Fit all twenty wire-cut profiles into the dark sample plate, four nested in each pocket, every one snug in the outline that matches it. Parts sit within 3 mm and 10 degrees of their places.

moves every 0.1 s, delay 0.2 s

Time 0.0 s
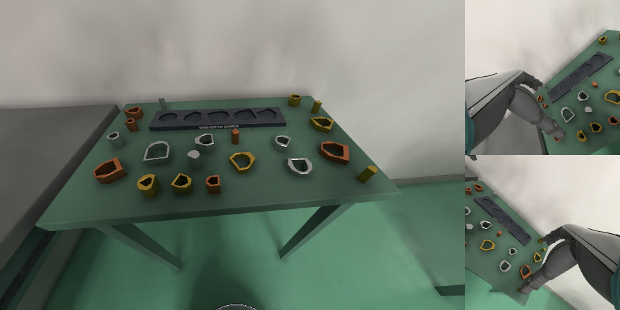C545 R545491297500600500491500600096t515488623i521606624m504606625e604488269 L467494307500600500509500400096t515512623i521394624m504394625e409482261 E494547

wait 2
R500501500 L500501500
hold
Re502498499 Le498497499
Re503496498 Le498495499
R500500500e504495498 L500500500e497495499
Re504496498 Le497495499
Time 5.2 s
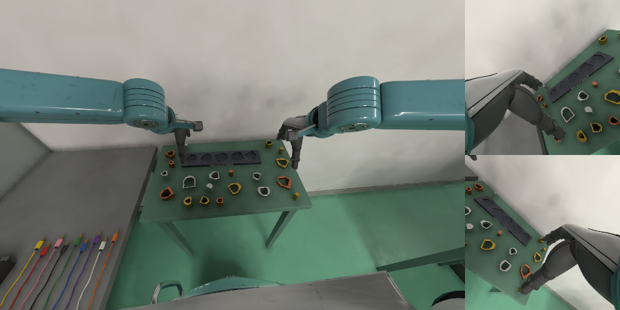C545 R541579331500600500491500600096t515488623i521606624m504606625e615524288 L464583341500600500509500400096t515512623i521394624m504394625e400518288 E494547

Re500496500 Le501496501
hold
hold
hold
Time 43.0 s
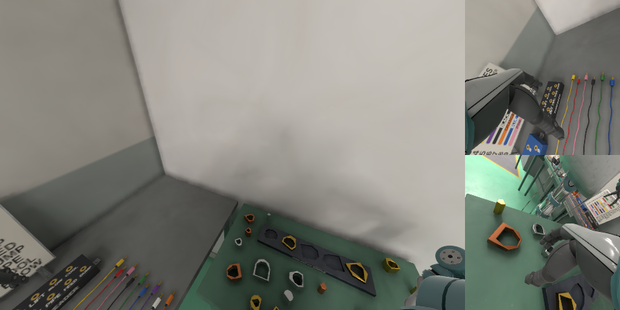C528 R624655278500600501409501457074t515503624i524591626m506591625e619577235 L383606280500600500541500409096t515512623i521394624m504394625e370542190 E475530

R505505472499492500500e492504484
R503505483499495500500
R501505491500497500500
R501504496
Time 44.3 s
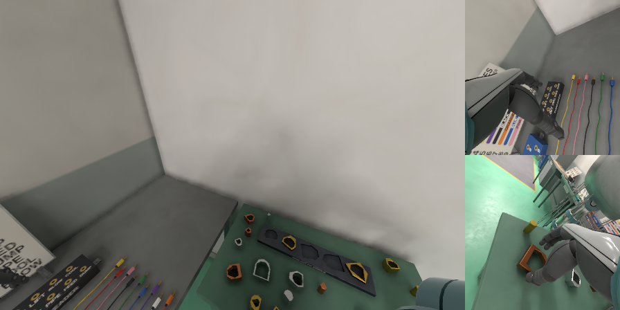C528 R627664263500600500416500445065t515507624i524588626m506586625e615580229 L383606280500600500541500409096t515512623i521394624m504394625e370542190 E475530

Rt500504500i500496500m500495500
Rt500504500i500495500m500495500
Rt500499500i500495500m501500500
Ri500495500
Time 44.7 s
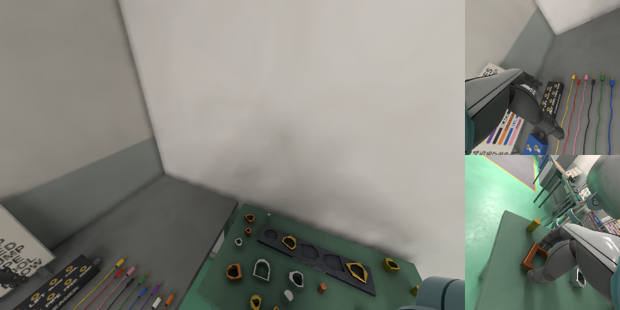C528 R628665262500600500416500445056t515510625i524581626m506581626e615581230 L383606280500600500541500409096t515512623i521394624m504394625e370542190 E475530

Rt500505500i500499500m500497499
Rt501514499i500496500m500493499
Rt501522497i499492499m499490498
Rt501522497i499491499m500489498
Rt501523496i499489498m500488497
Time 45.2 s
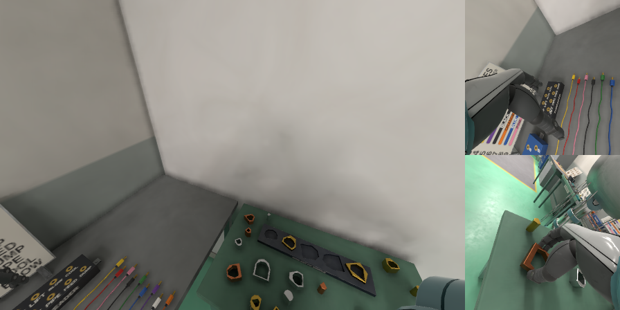C528 R628665262500600500416500445054t515511625i524580626m507580625e615581230 L383606280500600500541500409096t515512623i521394624m504394625e370542190 E475530

R499497501
R498492502500501500500
R495486507500506500500
R491483514500514500500
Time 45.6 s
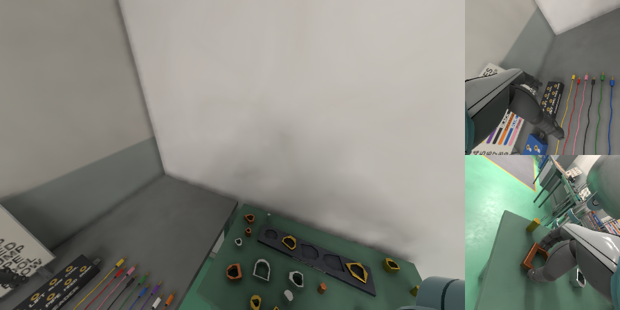C528 R628665263500600500416500445052t515512624i524580625m507580625e615580230 L383606280500600500541500409096t515512623i521394624m504394625e370542190 E475530

R484483524500523500500
R479487533500530500500
R475492539501535500500
R473497541501537501500
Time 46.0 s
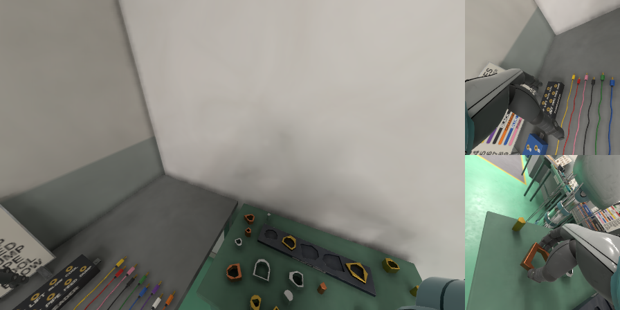C528 R623658270501600499405500467052t515512624i524580625m507580625e614582227 L383606280500600500541500409096t515512623i521394624m504394625e370542190 E475530

R473498541500537501500
R473499541500537501500
R474499542501537500500
R474500542501538500500
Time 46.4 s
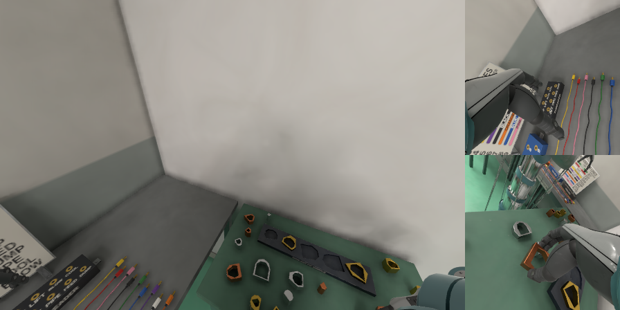C528 R612657288500600499402500520052t515512624i524580625m507580625e607590226 L383606280500600500541500409096t515512623i521394624m504394625e370542190 E475530

R473499541501538500500
R473500540500537500500
R473499541500537500500
R473499542501537500500
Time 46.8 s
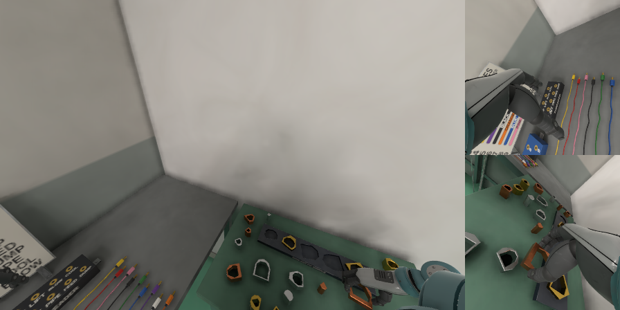C528 R601657305500600499427500568052t515512624i524580625m507580625e598598226 L383606280500600500541500409096t515512623i521394624m504394625e370542190 E475530

R473499542501537500500
R472499541501537500500e470524518
R474499539501536500500e475520521
R477500536501532500500e476517524
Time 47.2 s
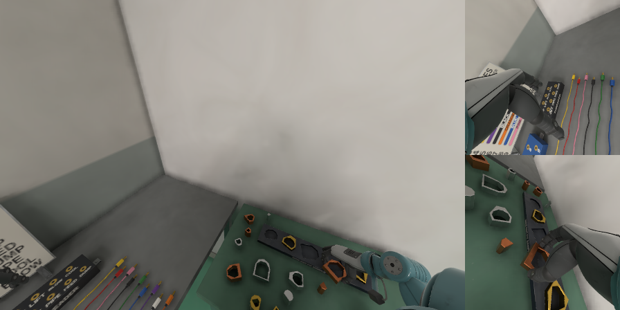C528 R590657322499600499472501596052t515512624i524580625m507580625e586609232 L383606280500600500541500409096t515512623i521394624m504394625e370542190 E475530

R481500529501526499500e479514524
R486501521500519499500e486509519
R491502513500512500500e494504513
R496502507500506500500e500501507
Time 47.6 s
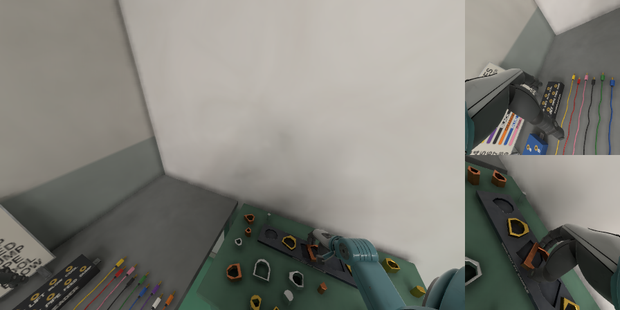C528 R582657336499600500514500599052t515512624i524580625m507580625e578614241 L383606280500600500541500409096t515512623i521394624m504394625e370542190 E475530

R498501503500503500500e503500503
hold
hold
hold
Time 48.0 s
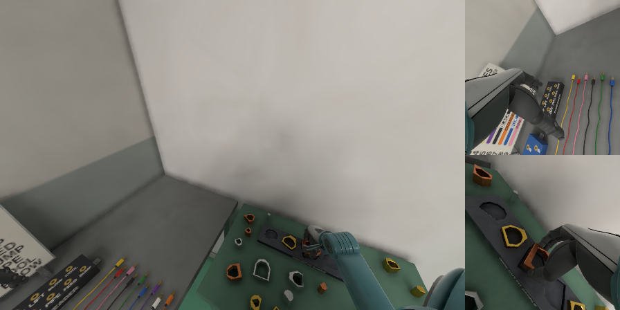C528 R580658339499600500523500597052t515512624i524580625m507580625e578615243 L383606280500600500541500409096t515512623i521394624m504394625e370542190 E475530

hold
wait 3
R501504500500500499500e502499499
R501507500500500498500e505498500
R501507500e508497500
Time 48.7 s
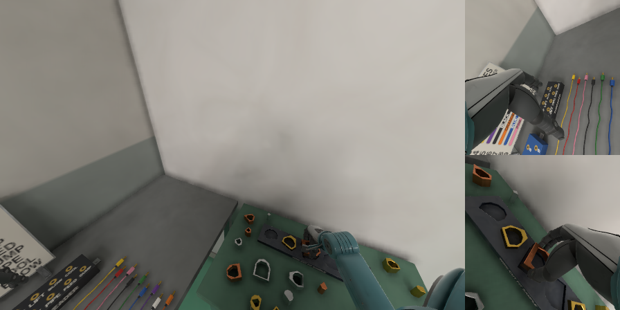C528 R580658339499600500523500597052t515512624i524580625m507580625e578614243 L383606280500600500541500409096t515512623i521394624m504394625e370542190 E475530

R500505500e508497501
R499503500500499500500
hold
R500500499500500500500
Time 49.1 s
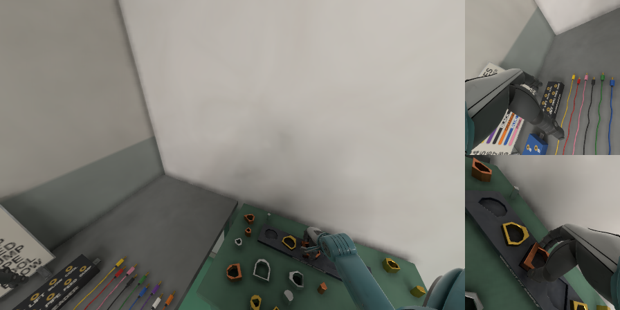C528 R580661339501600500523500597052t515512624i524580625m507580625e581613243 L383606280500600500541500409096t515512623i521394624m504394625e370542190 E475530

R500501499500502500500
R501501499500501500500
hold
R500501500500499500500t503522497m499487497
